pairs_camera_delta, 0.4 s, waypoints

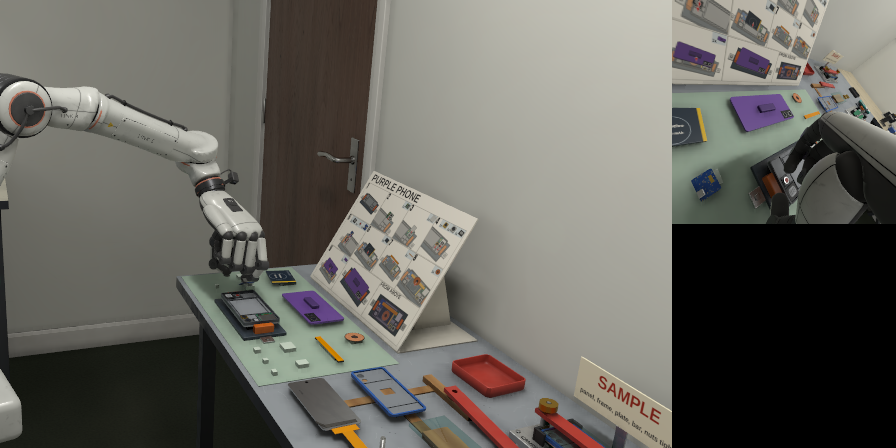R -221 122 1548, -14 97 18, 82 22 -53, 17, tips 24 39 155, 24 94 156, 9 62 105, -14 57 94, -31 56 84. Base. Camera 1395, 8 -96 -28

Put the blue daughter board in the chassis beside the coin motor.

position x=+10 y=-6 z=+40 rotation rx=-6.7 ry=-30.4 rz=-5.5 grip=-1 thumb thumb_x=+0 thumb_y=+0 thumb_z=+0 index index_x=+0 index_y=+0 index_z=+0 middle middle_x=+0 middle_y=+0 middle_z=+0 ring ring_x=+1 ring_y=+0 ring_z=-1 little little_x=+1 little_y=-1 little_z=+0 | base forward=+0 left=+0 turn_left=+0.0
